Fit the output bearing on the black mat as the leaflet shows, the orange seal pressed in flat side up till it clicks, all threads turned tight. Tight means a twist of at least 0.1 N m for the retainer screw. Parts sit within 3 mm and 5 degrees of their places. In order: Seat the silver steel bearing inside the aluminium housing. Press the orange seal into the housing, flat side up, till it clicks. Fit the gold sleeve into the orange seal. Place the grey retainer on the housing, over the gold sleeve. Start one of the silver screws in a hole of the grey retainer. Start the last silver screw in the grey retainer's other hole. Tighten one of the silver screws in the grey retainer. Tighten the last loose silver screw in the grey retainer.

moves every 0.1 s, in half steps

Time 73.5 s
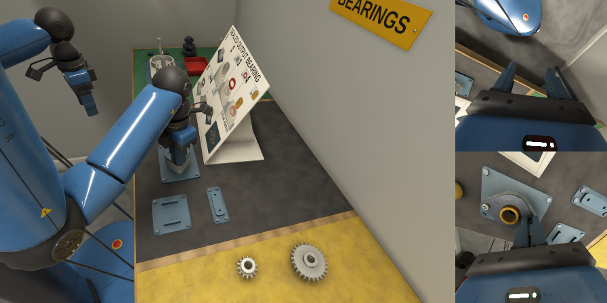C545 R476621356500600500570500429010e445577284 L403612396500600500435500576060e343564345

R502500499500606500500
R502500499499608498500
R502500499499608498500
R502500499500608500500
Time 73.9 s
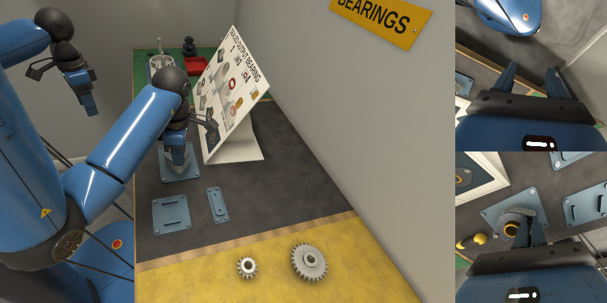C545 R476621356500600500496500400010e445577284 L403612396500600500435500576060e343564345

R502500499500608500500
R502500499500610500500
R502500499500610500500
R502500499500608500500
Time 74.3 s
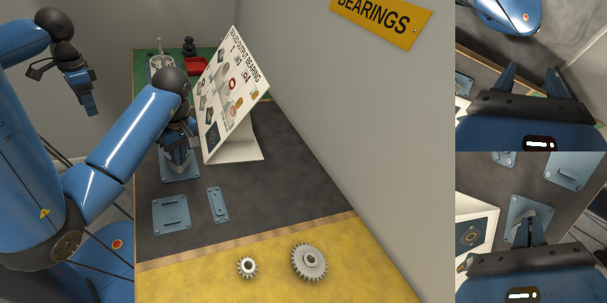C545 R476621357500600501423501436010e445577284 L403612396500600500435500576060e343564345

R502500499498608501500
R502500499498608501500
R502500499499610498500
R502500499499608498500
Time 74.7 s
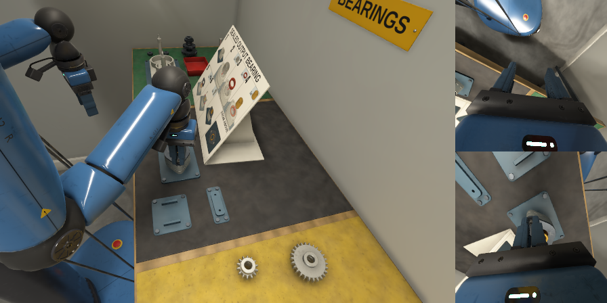C545 R476621357500600500401500514010e445577284 L403612396500600500435500576060e343564345

R502500499500608500500
R502500499500610500500
R502500499500608500500
R502500499500608500500
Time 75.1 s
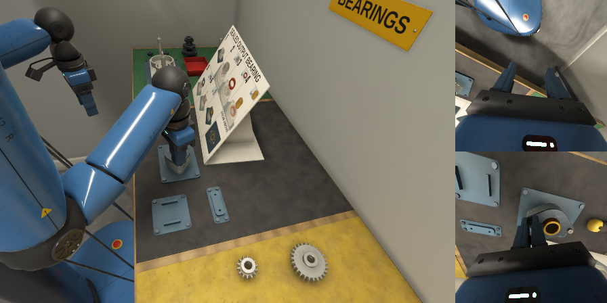C545 R476621356500600500444500583010e445577284 L403612396500600500435500576060e343564345

R502500499500608500500
R500500497500608500500
R502500499500610500500
R502500499500608500500
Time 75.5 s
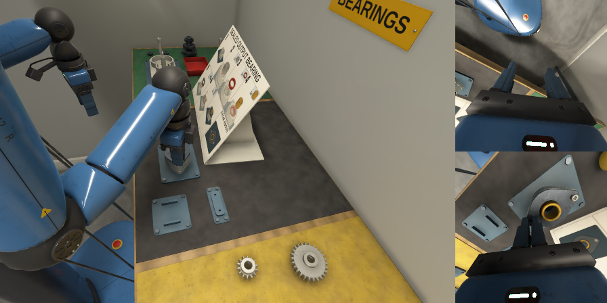C545 R476621356500600500523500597010e445577284 L403612396500600500435500576060e343564345

R502500499500608500500
R502500499500608500500
R502500499500608500500
R502500499500608500500
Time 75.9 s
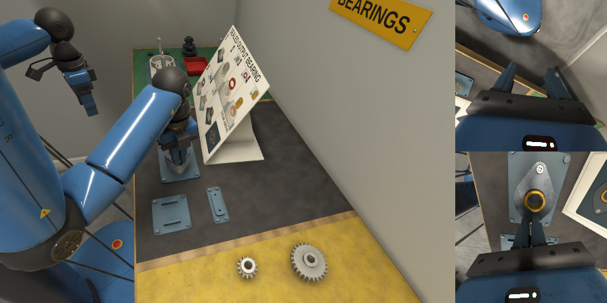C545 R476621356500600501588500548010e445577284 L403612396500600500435500576060e343564345

R502500499498610501500
R502500499498602501510
R502500499499562498507
R502500499499522498500
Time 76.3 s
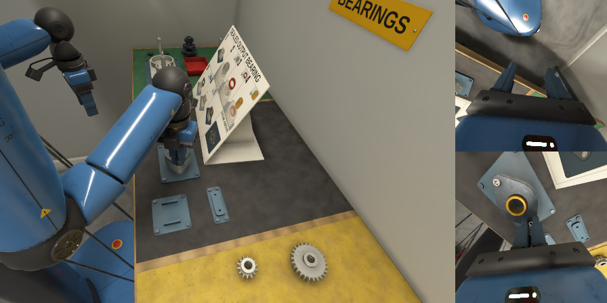C545 R476621356500600500598500482010e445577284 L403612396500600500435500576060e343564345

hold
hold
R500500500500498500500
hold
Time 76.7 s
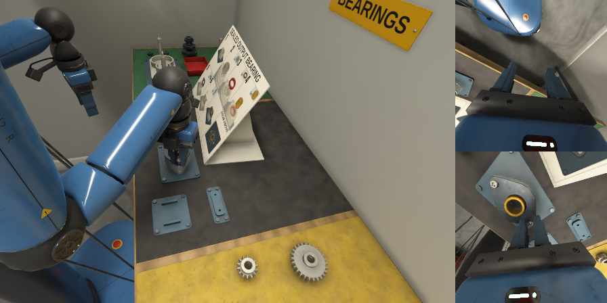C545 R476621356500600500598500480017e445577284 L403612396500600500435500576060e343564345

hold
R499498498500454500500
R499498498500408500500
R500500500500392500500
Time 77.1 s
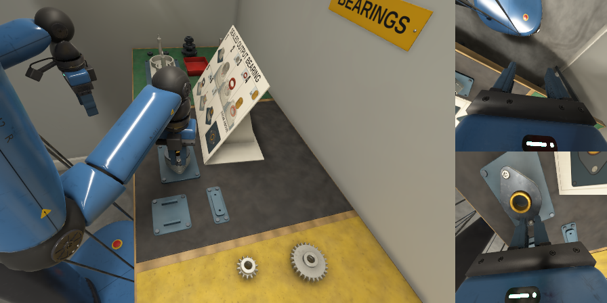C545 R476621356500600500599500515017e445577284 L403612396500600500435500576060e343564345

R500500500500392500500
R500500500500392500500
R500500500500392500500
R500500500500392500500
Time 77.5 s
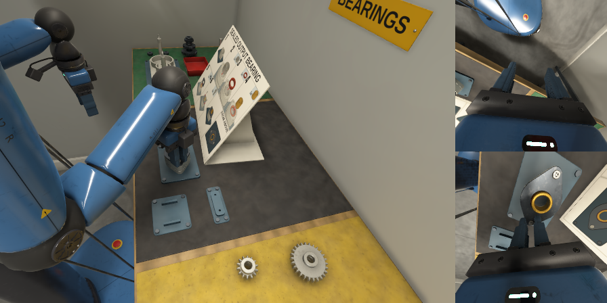C545 R476621356500600500555500584017e445577284 L403612396500600500435500576060e343564345

R500500500500392500500
R500500500500392500500
R500500500498392501500
R500500500498392501500
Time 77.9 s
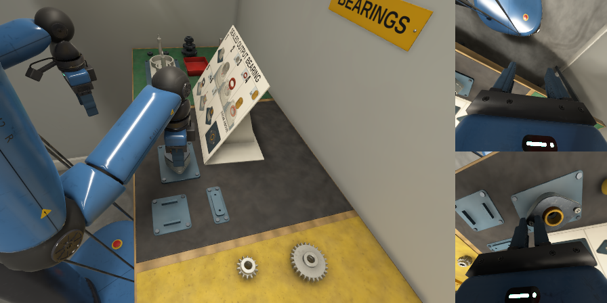C545 R476621356500600500475500597017e445577284 L403612396500600500435500576060e343564345

R500498500500392500500
R500498500500392500500
R500500500500392500500
R500500500500392500500
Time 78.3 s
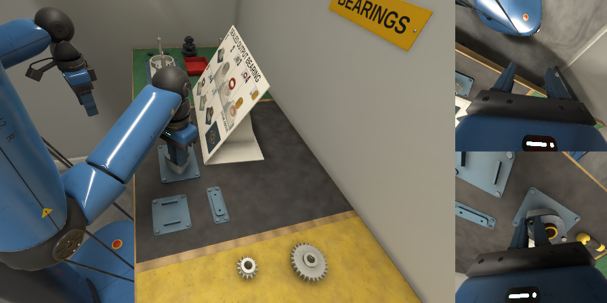C545 R476621356500600500411500546017e445577284 L403612396500600500435500576060e343564345

R500500500500392500500
R500500500500392500500
R500500500500392500500
R500500500500392500500
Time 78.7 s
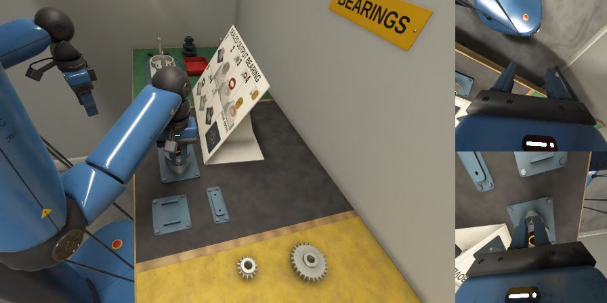C545 R476621356500600500406500465017e445577284 L403612396500600500435500576060e343564345

R500500500500392500500
R500500500500392500500
R500498500500392500500
R500498500500392500500
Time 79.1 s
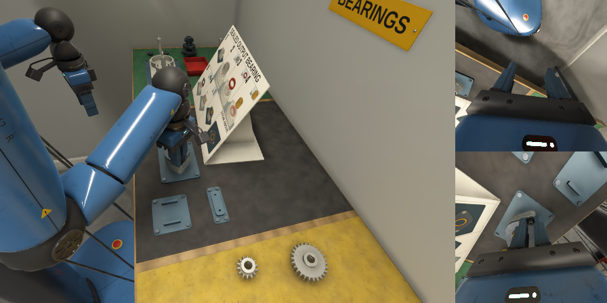C545 R476621356500600500463500407017e445577284 L403612396500600500435500576060e343564345

R500500500500392500500
R500500500500392500500
R500500500500392500500
R500500500500392500500
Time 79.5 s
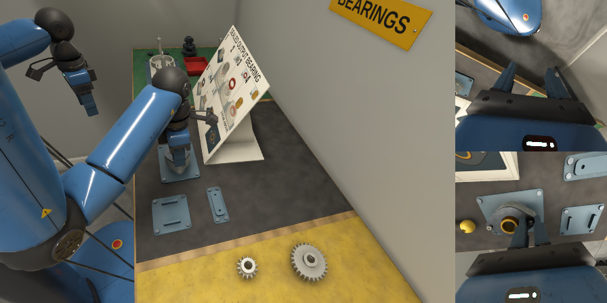C545 R476621356500600500544500410017e445577284 L403612396500600500435500576060e343564345

R500500500500400500484
R500498500500438500500
hold
hold
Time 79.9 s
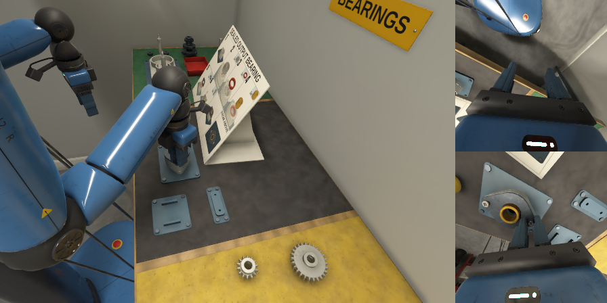C545 R476621356500600500581500441017e445577284 L403612396500600500435500576060e343564345

R499500498500500500500
hold
R500500500
hold
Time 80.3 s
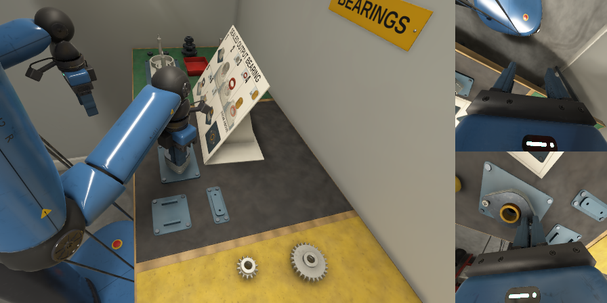C545 R476621356500600500581500441010e445577284 L403612396500600500435500576060e343564345

hold
hold
R502500499500508500500
R502500499500546500500
R502500499500586500500
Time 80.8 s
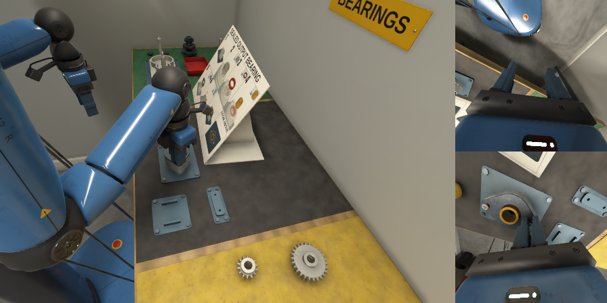C545 R476621356500600500571500429010e445577284 L403612396500600500435500576060e343564345

R502500499500604500500
R502500499500610500500
R502500499500610500500
R502500499500610500500
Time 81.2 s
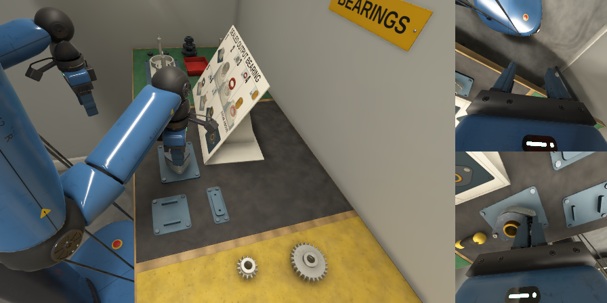C545 R476621357500600500497500400010e445577284 L403612396500600500435500576060e343564345

R502500499500610500500
R502500499500610500500
R503500497499610498500
R503500497499608498500
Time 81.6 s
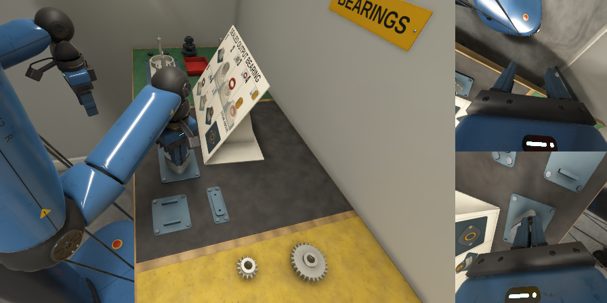C545 R476621357500600500424500435010e445577284 L403612396500600500435500576060e343564345

R503500497500608500500
R500500497500610500500
R500500497498610501500
R500500497498610501500
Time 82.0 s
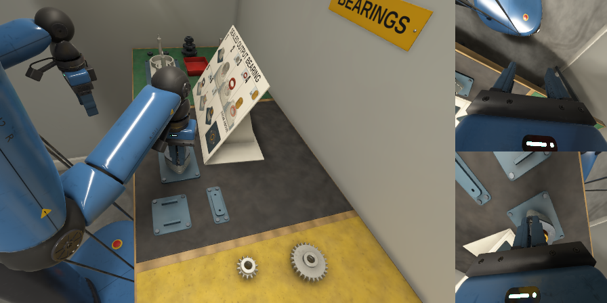C545 R476621357500600500401500513010e445577284 L403612396500600500435500576060e343564345

R500500497500610500500
R500500497500610500500
R500500497498608501500
R500500497498608501500
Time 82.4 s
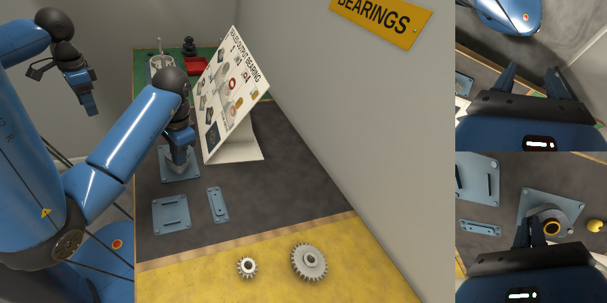C545 R476621357500600500443500582010e445577284 L403612396500600500435500576060e343564345

R500500497500608500500
R500500497500608500500
R499500498500608500500
R499500498500608500500
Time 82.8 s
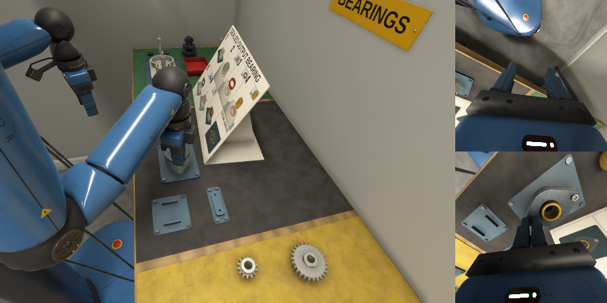C545 R476621356500600500523500597010e445577284 L403612396500600500435500576060e343564345

R499500498498608501500
R499500498498608501500
R499500498500608500500
R500500500500608500500
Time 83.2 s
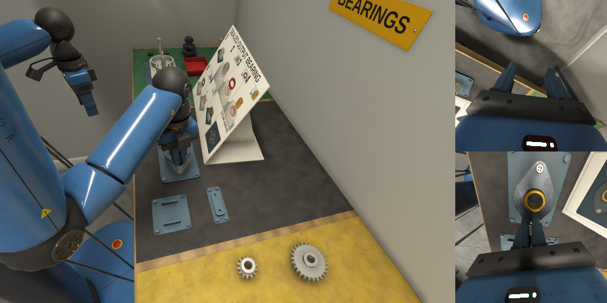C545 R476621356500600500588500548010e445577284 L403612396500600500435500576060e343564345

R500500500500608500500
R500500500500600500510
R500500500500562500507
hold
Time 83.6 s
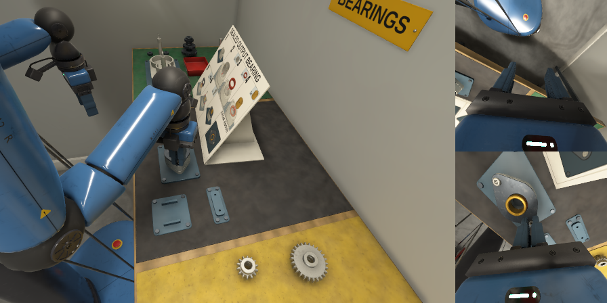C545 R476621356500600500598500482014e445577284 L403612396500600500435500576060e343564345

hold
R500500500500500500500
hold
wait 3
R500500500500454500500
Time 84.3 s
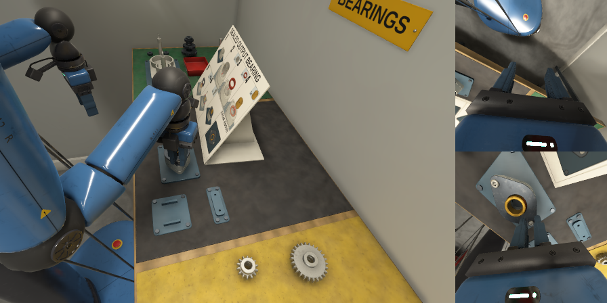C545 R476621356500600500598500481017e445577284 L403612396500600500435500576060e343564345

R500500500500406500500
R500498500500394500500
R500498500500392500500
R500500500500392500500
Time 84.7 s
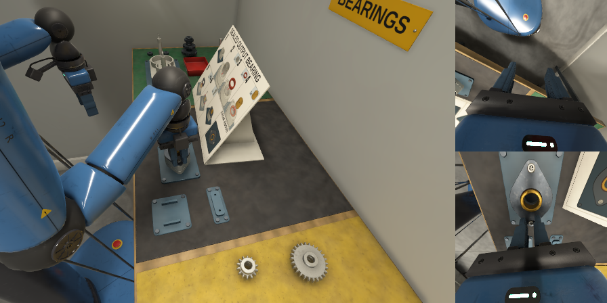C545 R476621356500600500584500555017e445577284 L403612396500600500435500576060e343564345

R500500500500392500500
R500500500500392500500
R500500500500392500500
R500500500500392500500
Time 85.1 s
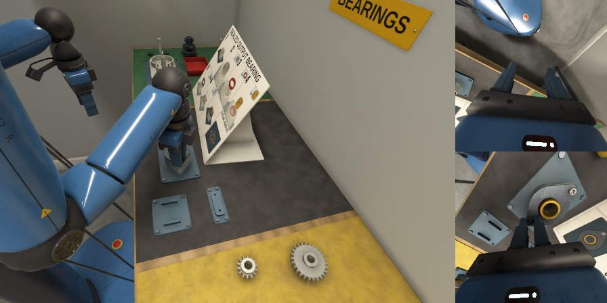C545 R476621356500600500516500599017e445577284 L403612396500600500435500576060e343564345

R500498500500392500500
R500498500500392500500
R500500500500392500500
R500500500500392500500
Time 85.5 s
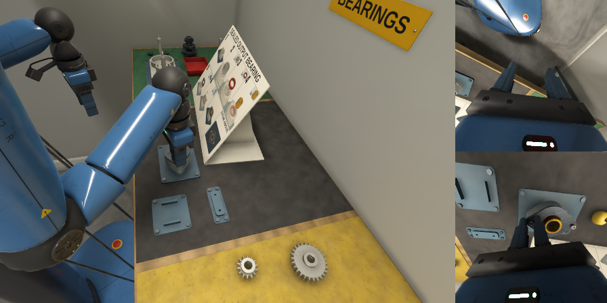C545 R476621356500600500437500578017e445577284 L403612396500600500435500576060e343564345

R502500499500392500500
R500500500500392500500
R500500500500392500500
R500500500500392500500
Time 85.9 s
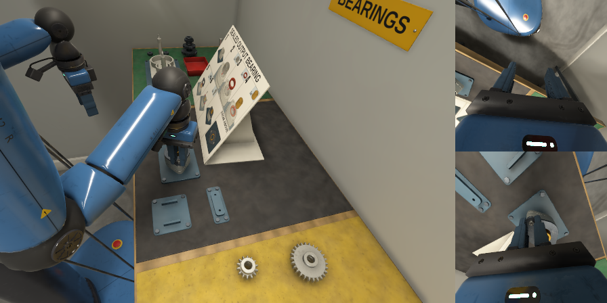C545 R476621356500600500400500506017e445577284 L403612396500600500435500576060e343564345

R500498500500392500500
R500498500500392500500
R500500500500392500500
R500500500500392500500
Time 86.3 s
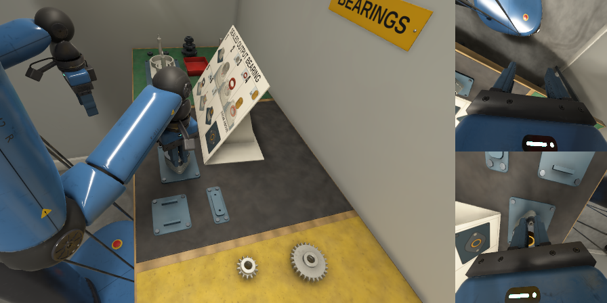C545 R476621356500600500429500430017e445577284 L403612396500600500435500576060e343564345

R500500500502392499500
R500500500502392499500
R499500498500392500500
R500498500500392500500
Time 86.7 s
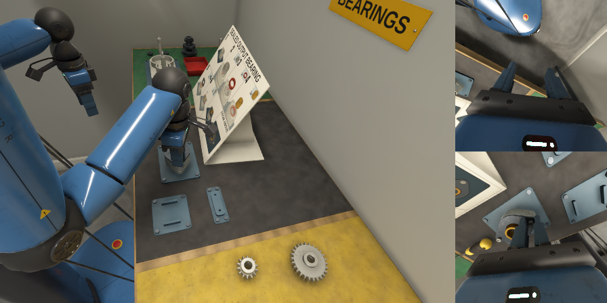C545 R476621356500600500504500400017e445577284 L403612396500600500435500576060e343564345

R500498500500392500500
R500500500500392500500
R500500500500400500484
R500500500500438500500
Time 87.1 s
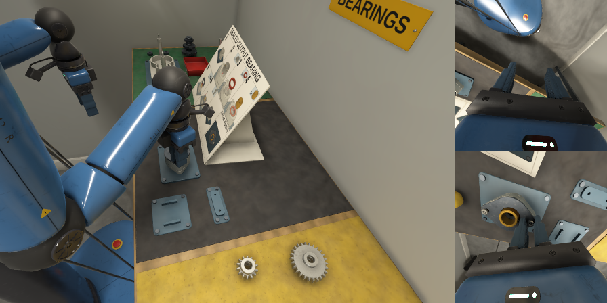C545 R476621356500600500575500434017e445577284 L403612396500600500435500576060e343564345

hold
hold
R502500499500500500500
hold
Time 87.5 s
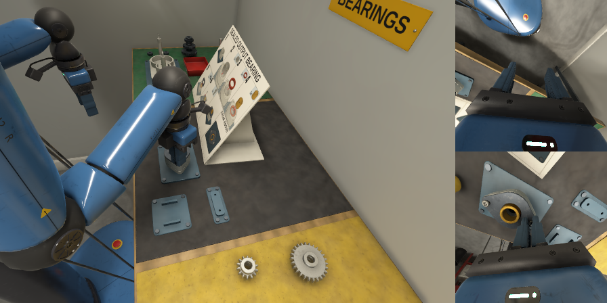C545 R476621356499600500581501441010e445577284 L403612396500600500435500576060e343564345

R502500499500508500500
R502500499500546500500
R502500499500588500500
R502500499499606498500
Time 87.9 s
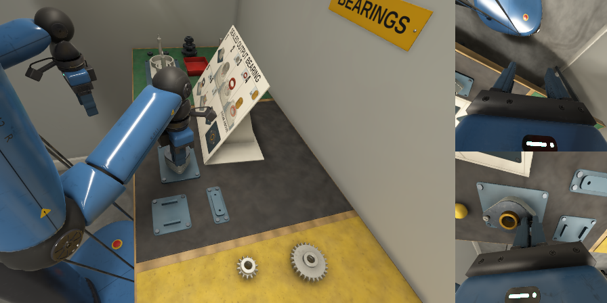C545 R476621356500600500547500412010e445577284 L403612396500600500435500576060e343564345

R502500499499610498500
R502500499500610500500
R502500499500608500500
R502500499499608498500
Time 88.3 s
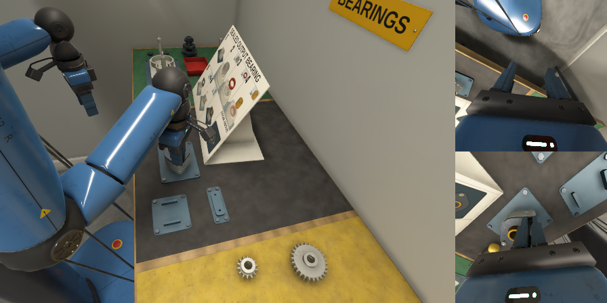C545 R476621357500600500466500406010e445577284 L403612396500600500435500576060e343564345

R502500499499610498500
R502500499500610500500
R502500499500608500500
R502500499500608500500
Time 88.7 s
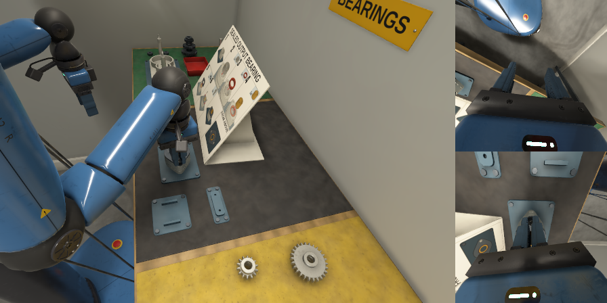C545 R476621357500600500408500461010e445577284 L403612396500600500435500576060e343564345

R502500499500610500500
R500500497500610500500
R500500497500608500500
R500500497498608501500
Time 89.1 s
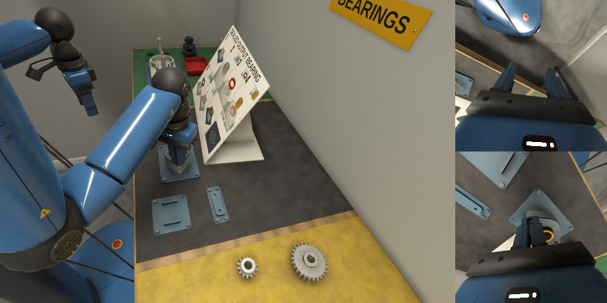C545 R476621357500600500409500542010e445577284 L403612396500600500435500576060e343564345

R500500497498610501500
R500500497500610500500
R500500497500608500500
R500500497500608500500
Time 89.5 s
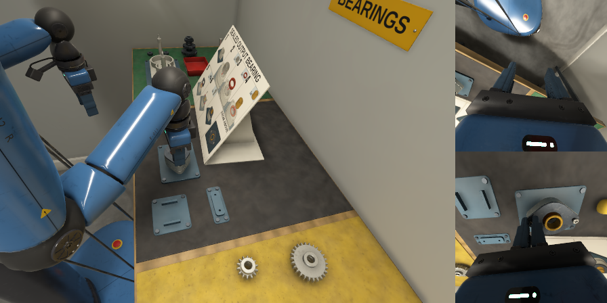C545 R476621357500600500471500596010e445577284 L403612396500600500435500576060e343564345

R500500497498610501500
R500500497498610501500
R500500497500608500500
R500500497500608500500
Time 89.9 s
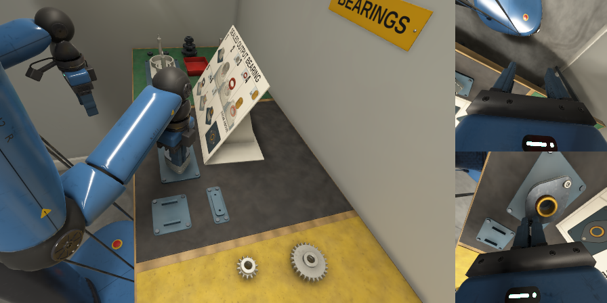C545 R476621356500600500551500586010e445577284 L403612396500600500435500576060e343564345

R502500499500608500500
R502500499499610498500
R502500499499610498500
R502500499500608500500
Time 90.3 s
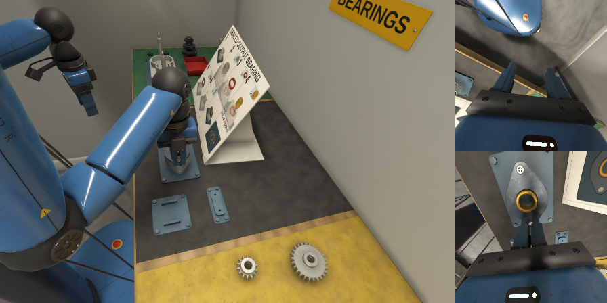C545 R476621356500600500598500520010e445577284 L403612396500600500435500576060e343564345

R502500499500602500510
R502500499500564500507
hold
hold
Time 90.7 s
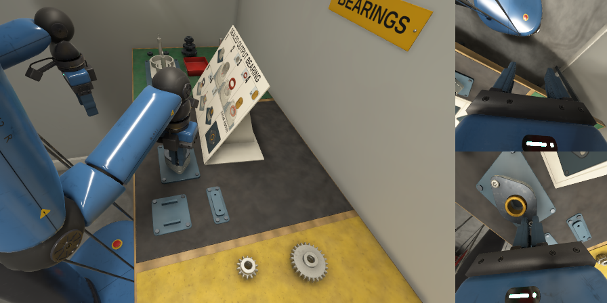C545 R476621356500600500598500481016e445577284 L403612396500600500435500576060e343564345

hold
hold
hold
hold
R497498500500450500500
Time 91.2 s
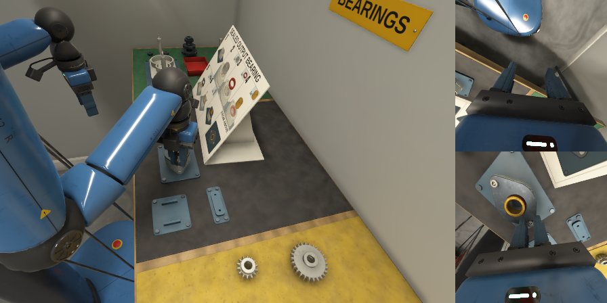C545 R476621356500600500599500487017e445577284 L403612396500600500435500576060e343564345

R500498500500400500500
R500500500500386500500
R500500500500386500500
R500500500500384500500
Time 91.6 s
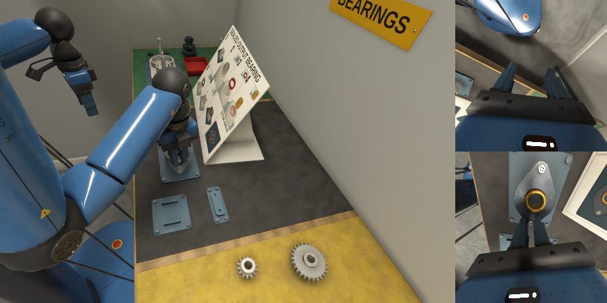C545 R476621356500600500573500568017e445577284 L403612396500600500435500576060e343564345

R500500500500384500500
R500500500500384500500
R500498500500384500500
R500498500500384500500
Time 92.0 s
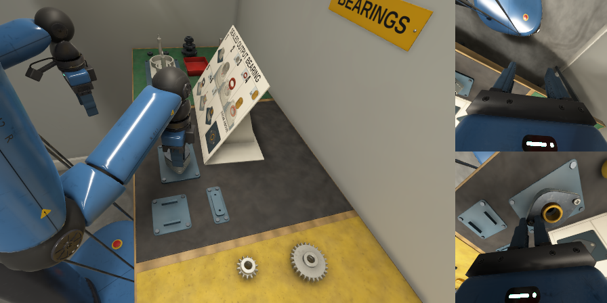C545 R476621356500600500493500600017e445577284 L403612396500600500435500576060e343564345

R500500500500384500500
R500500500500384500500
R500500500500382500500
R500500500500384500500
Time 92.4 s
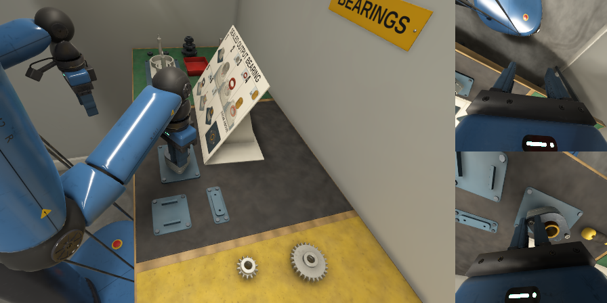C545 R476621356500600500417500556017e445577284 L403612396500600500435500576060e343564345

R500500500500384500500
R500498500500384500500
R500498500500384500500
R500500500500384500500
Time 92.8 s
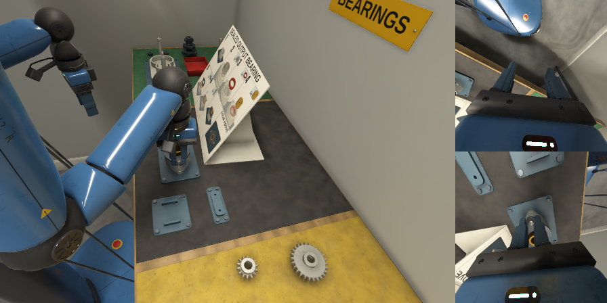C545 R476621356500600500404500470017e445577284 L403612396500600500435500576060e343564345

R500500500500384500500
R500500500500384500500
R500500500502384499500
R500500500502384499500
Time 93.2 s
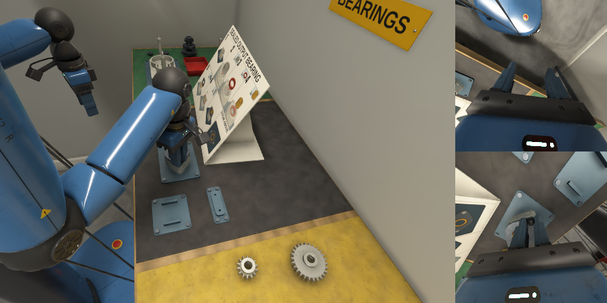C545 R476621356500600500463500407017e445577284 L403612396500600500435500576060e343564345

R499498498500384500500
R500498500500382500500
R500500500500384500500
R500500500500384500500
